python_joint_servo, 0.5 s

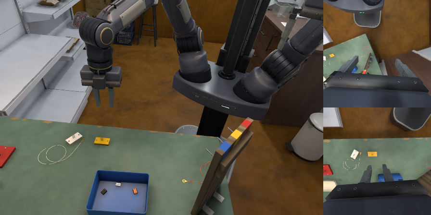R joints -11 39 -24 68 -1 70 -37, 583 -276 188, 6 5 -100, -49 87 1, 31. L joints -21 9 2 69 -20 108 18, 396 205 439, 0 0 -100, 0 100 0, 110. Torso joints 494. Base. Camera 976 101 634, -69 -31 -65, -47 88 8
right.servo_j([-0.193, 0.689, -0.427, 1.179, -0.024, 1.216, -0.641])
right.gripper.move(0.031)
left.servo_j([-0.371, 0.165, 0.032, 1.208, -0.344, 1.892, 0.314])
left.gripper.move(0.110)
torso.move(0.494)
base.move(0.000, 0.000, 0.000)

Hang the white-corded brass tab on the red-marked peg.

right.servo_j([0.055, 0.911, -0.336, 0.993, 0.023, 1.114, -0.971])
right.gripper.move(0.028)
left.servo_j([-0.372, 0.165, 0.032, 1.205, -0.344, 1.895, 0.314])
base.move(0.000, 0.000, 0.001)
